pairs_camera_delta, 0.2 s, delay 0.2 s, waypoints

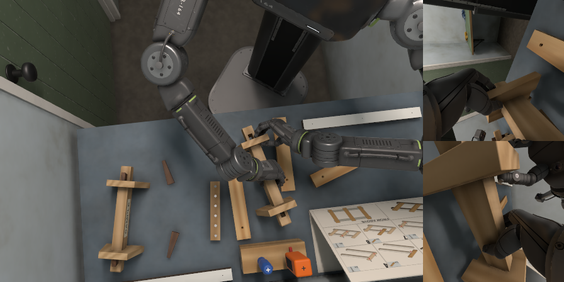R 169 117 961, 19 62 76, 89 -43 14, 24, tips 13 18 104, 18 56 105, 4 55 105, -11 53 102, -23 52 91. L 146 -8 938, -67 35 66, 26 94 -23, 12, tips 12 -24 104, 17 -50 105, 2 -48 105, -10 -47 102, -24 -45 92. Base. Camera 1062, 0 -15 -99

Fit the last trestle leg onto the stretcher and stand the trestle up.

R: position x=+0 y=+2 z=+20 rotation rx=+0.0 ry=+0.1 rz=+0.3 grip=-15 thumb thumb_x=+0 thumb_y=+35 thumb_z=-14 index index_x=-1 index_y=-19 index_z=-7 middle middle_x=+0 middle_y=-9 middle_z=-4 ring ring_x=+1 ring_y=-7 ring_z=-3 little little_x=+1 little_y=-1 little_z=-1 | L: position x=+1 y=+3 z=+23 rotation rx=-0.7 ry=+0.0 rz=-0.1 grip=-12 thumb thumb_x=+0 thumb_y=-30 thumb_z=-13 index index_x=+0 index_y=+15 index_z=-6 middle middle_x=+2 middle_y=+12 middle_z=-6 ring ring_x=+0 ring_y=+4 ring_z=-2 | base forward=+0 left=+0 turn_left=+0.0
